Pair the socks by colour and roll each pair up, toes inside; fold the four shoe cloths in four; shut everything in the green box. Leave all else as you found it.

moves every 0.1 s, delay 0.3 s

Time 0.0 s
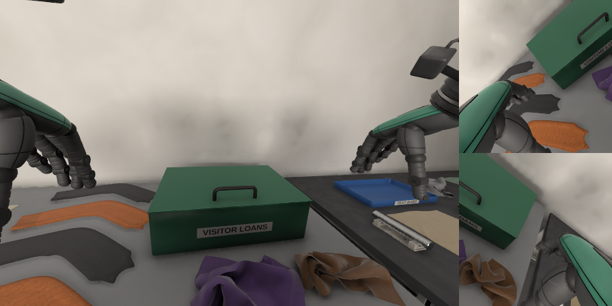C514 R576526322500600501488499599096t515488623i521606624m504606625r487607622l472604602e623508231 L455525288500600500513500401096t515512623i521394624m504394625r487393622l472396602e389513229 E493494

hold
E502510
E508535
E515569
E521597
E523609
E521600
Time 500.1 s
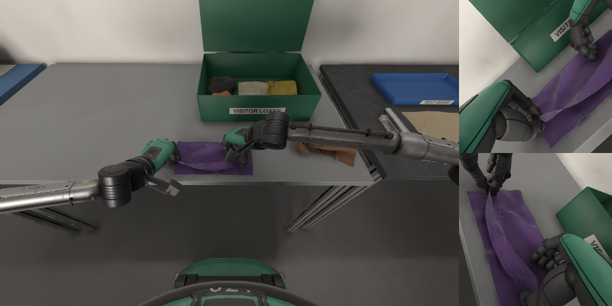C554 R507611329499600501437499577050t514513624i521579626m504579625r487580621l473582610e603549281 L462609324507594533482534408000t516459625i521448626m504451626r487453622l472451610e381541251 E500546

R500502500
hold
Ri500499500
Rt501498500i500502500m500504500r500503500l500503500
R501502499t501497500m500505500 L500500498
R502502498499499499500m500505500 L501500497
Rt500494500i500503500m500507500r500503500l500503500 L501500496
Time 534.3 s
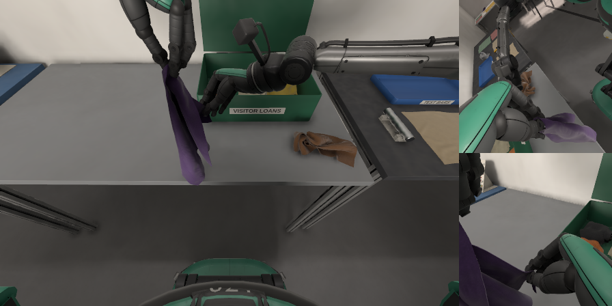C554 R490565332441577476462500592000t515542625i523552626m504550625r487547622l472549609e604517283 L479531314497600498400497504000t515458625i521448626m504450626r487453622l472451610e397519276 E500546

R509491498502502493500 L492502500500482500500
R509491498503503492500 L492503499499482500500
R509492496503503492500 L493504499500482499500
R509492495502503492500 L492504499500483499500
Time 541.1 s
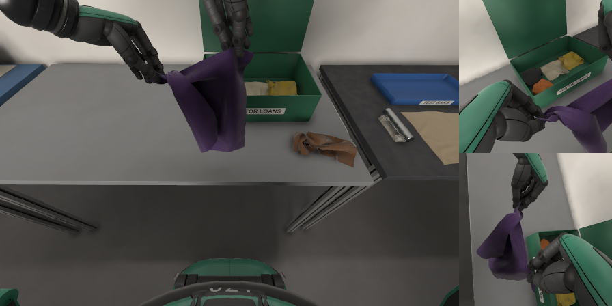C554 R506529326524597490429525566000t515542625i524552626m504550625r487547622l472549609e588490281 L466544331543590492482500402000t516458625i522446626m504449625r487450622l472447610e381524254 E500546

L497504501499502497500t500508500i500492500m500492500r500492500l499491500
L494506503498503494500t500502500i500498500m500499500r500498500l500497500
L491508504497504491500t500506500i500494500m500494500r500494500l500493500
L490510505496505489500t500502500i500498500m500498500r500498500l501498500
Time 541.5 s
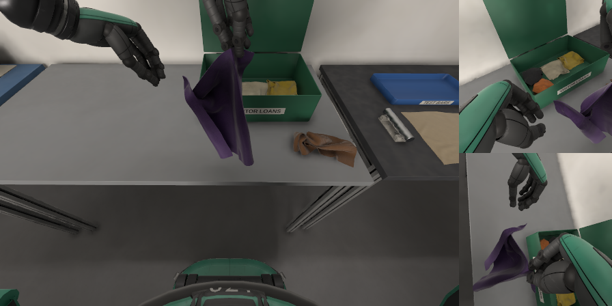C554 R506529326524597490429524566000t515542625i524552626m504550625r487547622l472549609e588490281 L466545331543590492482500402007t515465624i521442625m504442625r487442622l473440609e381524254 E500546

L489512506496506488500t500506500i500493500m500494500r500494500l500494500
L488512507496506487500t500502500i500498500m500498500r500498500l500498500
L488512507496506487500t500505500i500495500m500495500r500495500l500495500
L489513507496506487500t500502500i500498500m500498500r500498500l500498500
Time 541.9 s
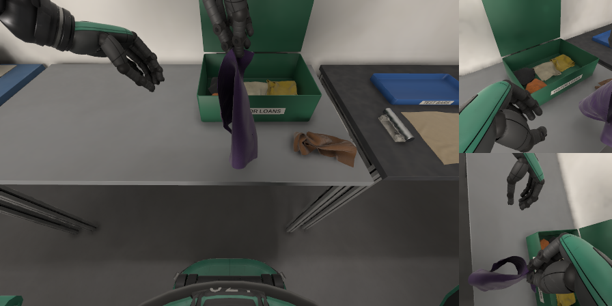C554 R506529326524597490429524566000t515542625i524552626m504550625r487547622l472549609e589490281 L463548333554582484475498403018t515470624i521437625m504437625r487436622l473434609e380527251 E500546

L490512507497506488500t500504500i500496500m500496500r500496500l500497500
L490511506497506489500i500498500m500498500l500498500
L492510504497505491500t500503500i500498500m500498500l500498500
L494508504497504492500r500499500
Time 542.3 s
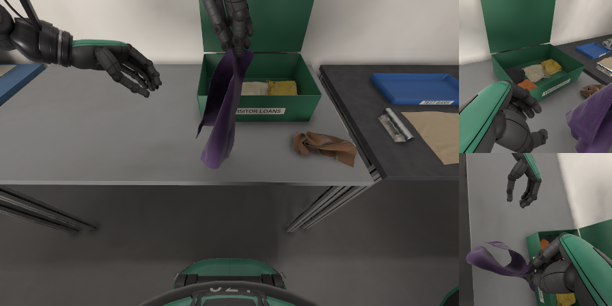C554 R506529326524597490429524566000t515542625i524552626m504550625r487547622l472549609e588490281 L458553336567569474465498406026t515474624i521432625m504432625r487432622l472430609e380530250 E500546

L497504502l500499500
hold
L500500499500500500500
hold
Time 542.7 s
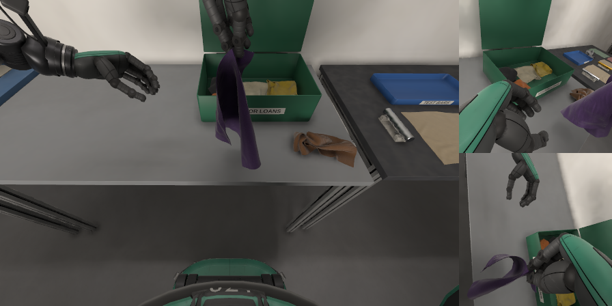C554 R506529326524597490429524566000t515542625i524552626m504550625r487547622l472549609e589490281 L455556338574558466458500409032t515477624i521430625m504430625r487430622l472428609e381533253 E500546

hold
hold
hold
hold
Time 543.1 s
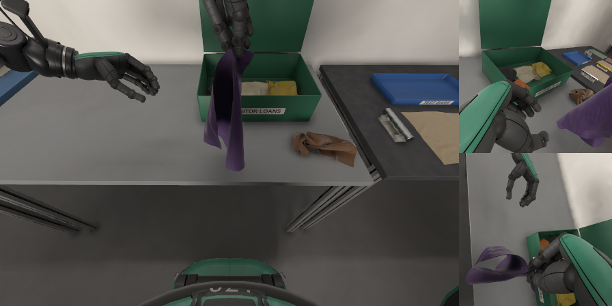C554 R506529326524597490429524566000t515542625i524552626m504550625r487547622l472549609e588490281 L455556337574558466458500409032t515477624i521430625m504430625r487429622l472427609e381534253 E500546

hold
hold
hold
hold
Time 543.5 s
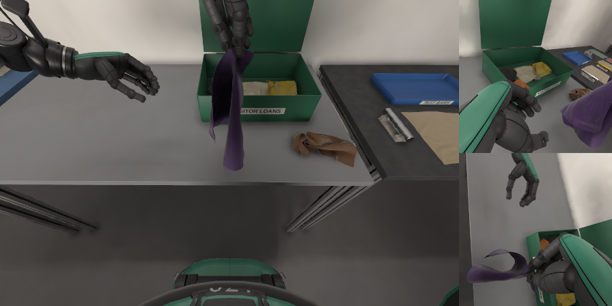C554 R506529326524597490429524566000t515542625i524552626m504550625r487547622l472549609e588490281 L455557337574558466458500409032t515477624i521430625m504430625r487429622l472427609e381534253 E500546

hold
hold
hold
hold
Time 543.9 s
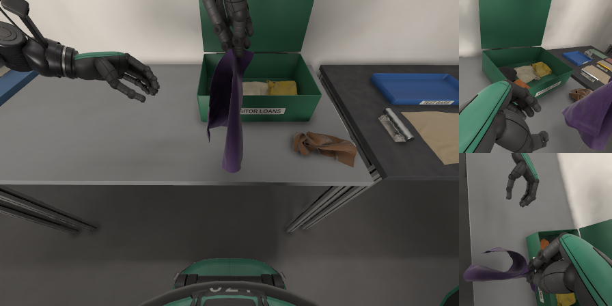C554 R506529326524597490429524566000t515542625i524552626m504550625r487547622l472549609e588490281 L455556337574558466458500409032t515477624i521430625m504430625r487429622l472427609e381534253 E500546

hold
hold
hold
hold
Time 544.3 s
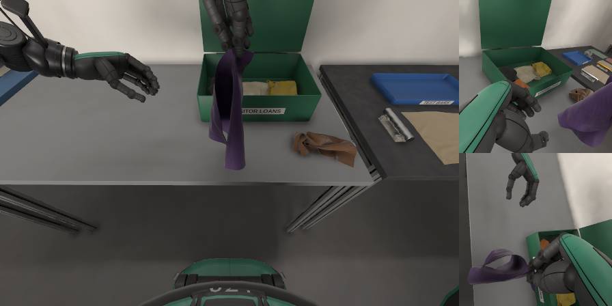C554 R506529326524597490429524566000t515542625i524552626m504550625r487547622l472549609e588490281 L455556337574558466458500409032t515477624i521430625m504430625r487429622l472427609e381534253 E500546

hold
hold
hold
hold
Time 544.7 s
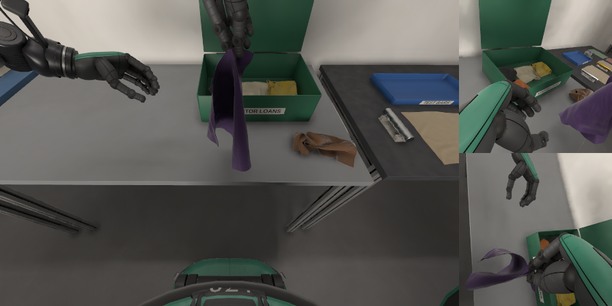C554 R506529326524597490429524566000t515542625i524552626m504550625r487547622l472549609e588490281 L455557337574558466458500409032t515477624i521430625m504430625r487429622l472427609e381534253 E500546

hold
hold
hold
hold
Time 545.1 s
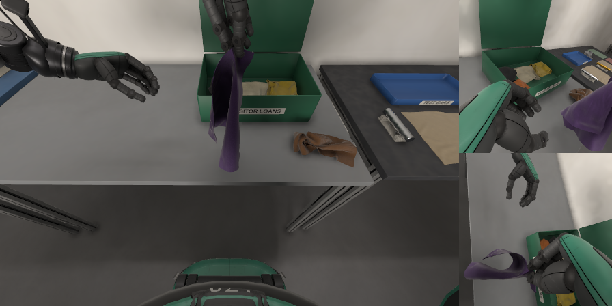C554 R506529326524597490429524566000t515542625i524552626m504550625r487547622l472549609e588490281 L455557337574558466458500409032t515477624i521430625m504430625r487429622l472427609e381534253 E500546

hold
hold
hold
hold
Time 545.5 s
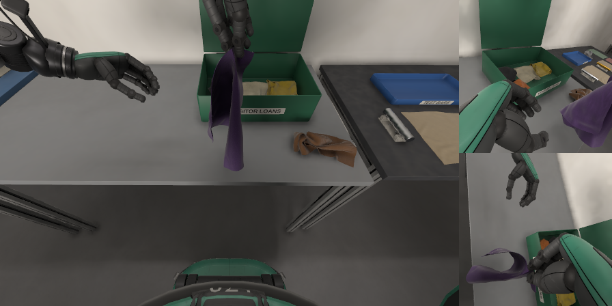C554 R506529326524597490429524566000t515542625i524552626m504550625r487547622l472549609e588490281 L455557337574558466458500409032t515477624i521430625m504430625r487429622l472427609e381534253 E500546

hold
hold
hold
hold
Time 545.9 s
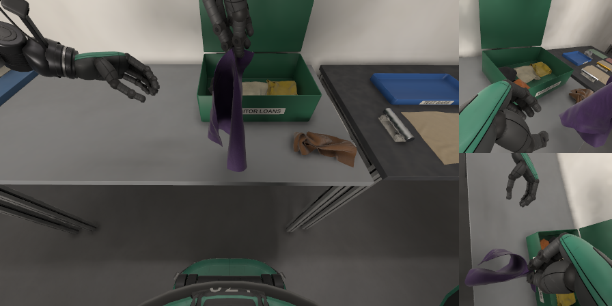C554 R506529326524597490429524566000t515542625i524552626m504550625r487547622l472549609e588490281 L455557337574558466458500409032t515477624i521430625m504430625r487429622l472427609e381534253 E500546

hold
hold
hold
hold
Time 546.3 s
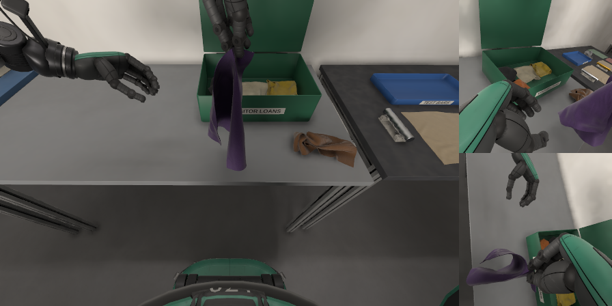C554 R506529326524597490429524566000t515542625i524552626m504550625r487547622l472549609e588490281 L455556337574558466458500409032t515477624i521430625m504430625r487429622l472427609e381534253 E500546

hold
hold
hold
hold
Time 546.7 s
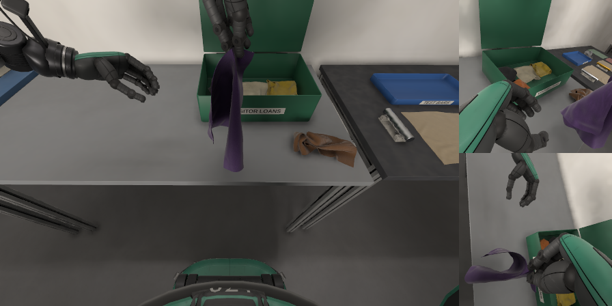C554 R506529326524597490429524566000t515542625i524552626m504550625r487547622l472549609e588490281 L455557337574558466458500409032t515477624i521430625m504430625r487429622l472427609e381534253 E500546

hold
hold
hold
hold
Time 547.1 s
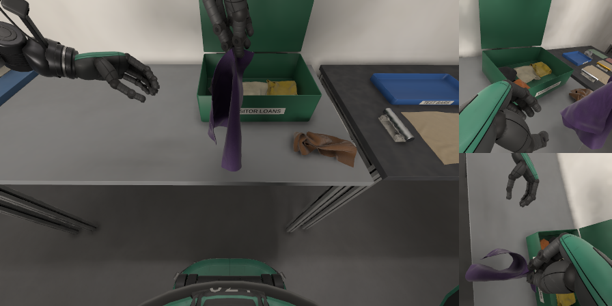C554 R506529326524597490429524566000t515542625i524552626m504550625r487547622l472549609e588490281 L455557337574558466458500409032t515477624i521430625m504430625r487429622l472427609e381534253 E500546

hold
hold
hold
hold
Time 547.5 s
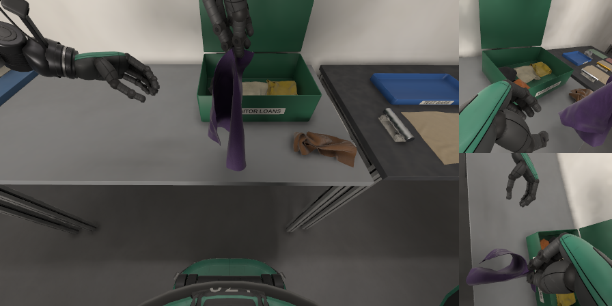C554 R506529326524597490429524566000t515542625i524552626m504550625r487547622l472549609e588490281 L455557337574558466458500409032t515477624i521430625m504430625r487429622l472427609e381534253 E500546

hold
hold
hold
hold
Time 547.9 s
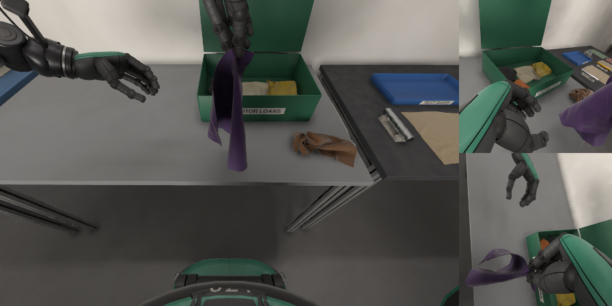C554 R506529326524597490429524566000t515542625i524552626m504550625r487547622l472549609e588490281 L455557337574558466458500409032t515477624i521430625m504430625r487429622l472427609e381534253 E500546

hold
hold
hold
hold
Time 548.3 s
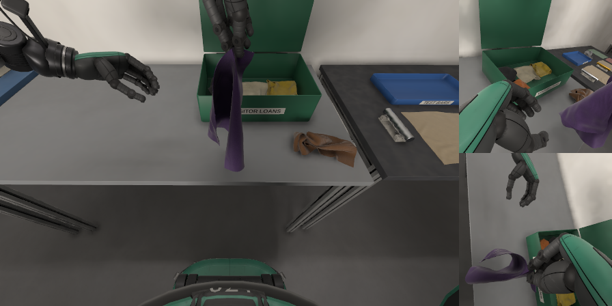C554 R506529326524597490429524566000t515542625i524552626m504550625r487547622l472549609e588490281 L455556337574558466458500409032t515477624i521430625m504430625r487429622l472427609e381534253 E500546

hold
hold
hold
hold
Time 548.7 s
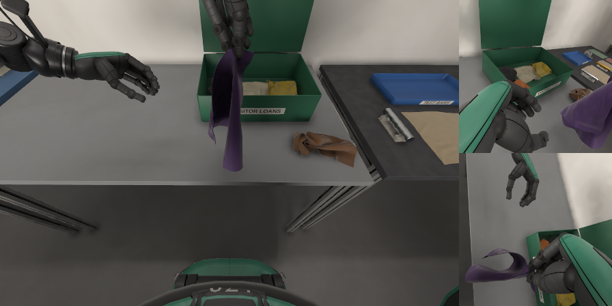C554 R506529326524597490429524566000t515542625i524552626m504550625r487547622l472549609e588490281 L455556337574558466458500409032t515477624i521430625m504430625r487429622l472427609e381534253 E500546

R500499500500503500500 L501499499500498500500
R499499500500506500500 L502500498500497499500
R499500499500509500500 L503500497500496498500
R500500499500510499500 L504500497500495498500
R500499499500511499500 L504499497500495499500
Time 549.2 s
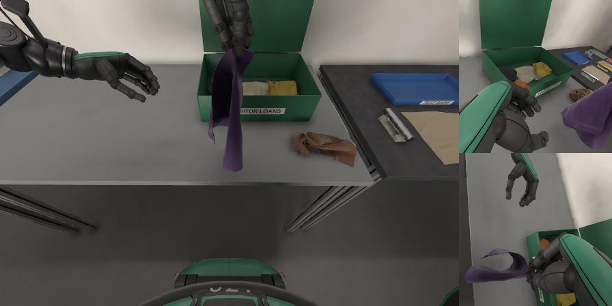C554 R506529326524597490430524567000t515542625i524552626m504550625r487547622l472549609e588490281 L455556337574558467459500409032t515477624i521430625m504430625r487429622l472427609e381534252 E500546

R499499499500512500500 L504500496500494499500
R499500498500512500500 L505500496500494498500
R500500499500513500500 L505500496500494498500t501499500
R500499499500514500500 L505500496500493498500
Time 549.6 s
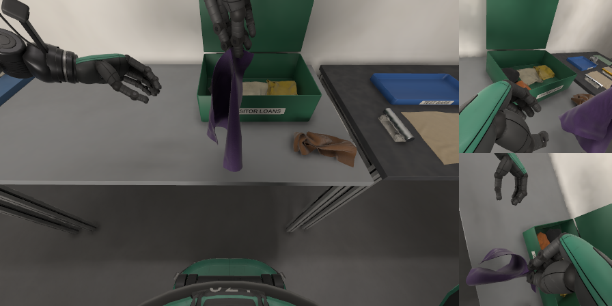C554 R505529326523596486443525578000t515542625i524552626m504550625r487547622l472549609e587488280 L457556336578556473466501406032t515477624i521430625m504430625r487429622l472427609e379533248 E500546

R500499499500515500500 L505500496500493498500t500499500
R499500498500515500500e493491496 L505500496500493498500
R499500498500515500500 L506500495500493498500r500501500l500501500
R499499499500516499500 L506500495500492498500i500501500m500501500
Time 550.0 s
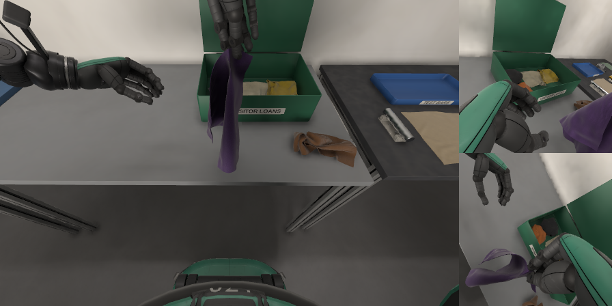C554 R505529325519596482459525588000t515542625i524552626m504550625r487547622l472549609e585486280 L459557335582554481476501403031t515476624i521430625m504430625r487429622l472427609e378532244 E500546

R500500499500516499500 L506500495500492498500
R500499499500516500500 L506500495500492498500
R500499498500516500500 L506500495500492498500
R500500498500516500500 L507500495500492498500
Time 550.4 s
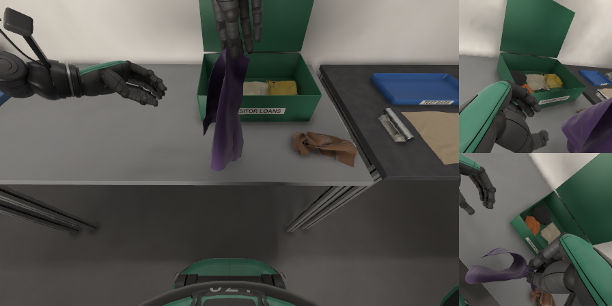C554 R505529325515596478478525594000t515542625i524552626m504550625r487547622l472549609e582483279 L462557334585552489486502401031t515476624i521430625m504430625r487430622l472428609e377531241 E500546

R500500498500517499500e490492496 L507500495500493498500
R499500498500517499500 L507500495500493498500
R499499498500516500500 L507500495500492498500
R499499498500515500500 L506500495500492498500
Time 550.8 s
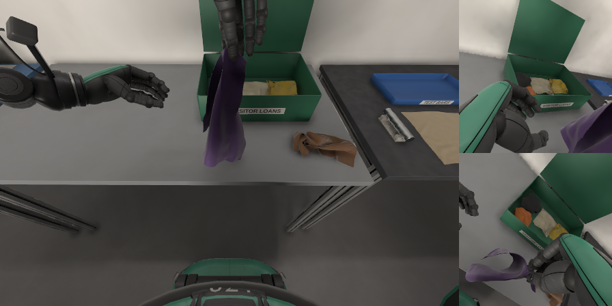C554 R504529324509596475501525597000t515542625i524552626m504550625r487547622l472549609e579481278 L464557332587550499498502400030t515476624i521431625m504431625r487430622l472428609e376530237 E500546

R500499498500516500500 L507499494500493497500
R500500499500515500500 L507500494499494497500t500499500
R500500499500515500500 L507500495499494498500
R500500498500514500500e491495498 L506501496500493499500
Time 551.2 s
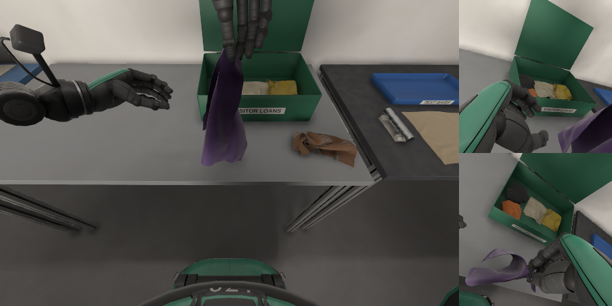C554 R504529323503596474525525594000t515543625i524552626m504550625r487547622l472549609e575478277 L467557331588547509510502400030t515476624i521431625m504431625r487430622l472428609e376530235 E500546

R500500498500513499500 L506500496500493498500r500501500l500501500
R500499498500513499500 L506500496500494498500i500501500m500501500
R500500499500512500500 L505500496500494498500
R499500499500511500500 L505500497500495499500
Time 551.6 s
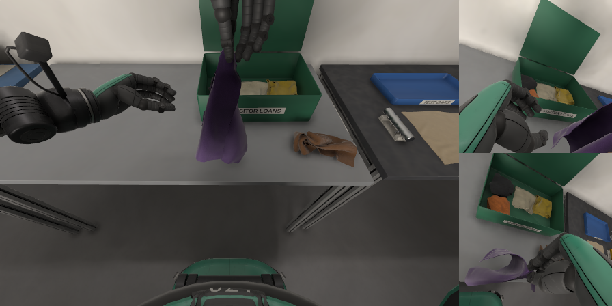C554 R504529322497597474547524585000t515543625i524552626m504550625r487547622l472549609e571476276 L470557329588544519521501402029t515475624i521431625m504431625r487430622l472428609e376530234 E500546

R500500499500510500500 L504500497500495499500
R500499499500509500500 L504500498500496499500
R500499499500508500500 L504499498500496499500
L505501499
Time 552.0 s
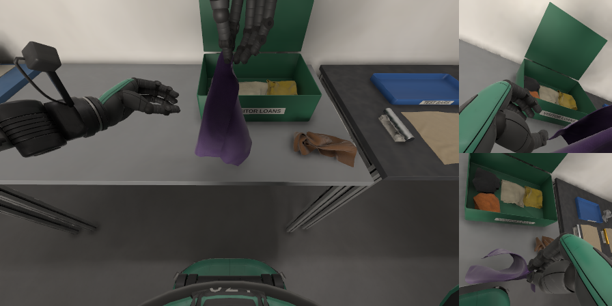C554 R503529322493597475560524576000t515543625i524552626m504550625r487547622l472549609e569476276 L472557328587542526528500404028t515475624i521432625m504432625r487431622l472429609e376530234 E500546

R500500499 L506502501
L507503502
L507503502
L506503502
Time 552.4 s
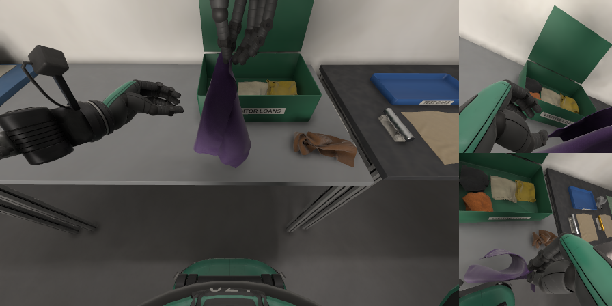C554 R503529322490597476568524569000t515543625i524552626m504550625r487547622l472549609e567476277 L474557327586541531534500406028t515475624i521432625m504432625r487431622l472429609e376531236 E500546

L506503502
hold
hold
L500499500
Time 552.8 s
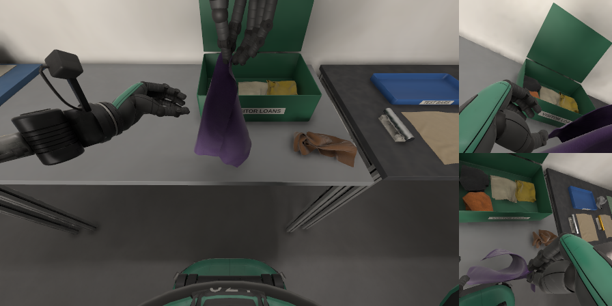C554 R503529321490597476568524569000t515543625i524552626m504550625r487547622l472549609e567476276 L476559328586541530533500406028t515475624i521432625m504432625r487431622l472429609e377533239 E500546

hold
hold
hold
hold
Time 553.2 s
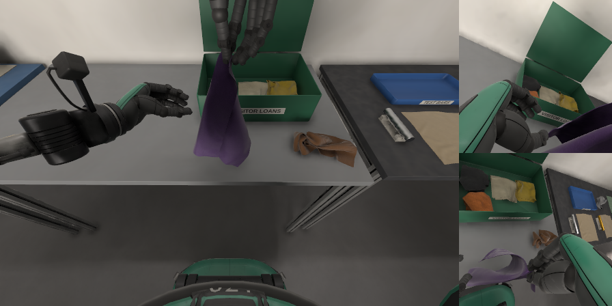C554 R503529321490597476568524569000t515543625i524552626m504550625r487547622l472549609e567476276 L477559329586541530533500406028t515475624i521432625m504432625r487431622l472429609e377533240 E500546

hold
L504502500
L507505501r500501500l500501500
L509507502t500496499i500502500m500501500e503502512
L511507502t500498500r500501500l500501500
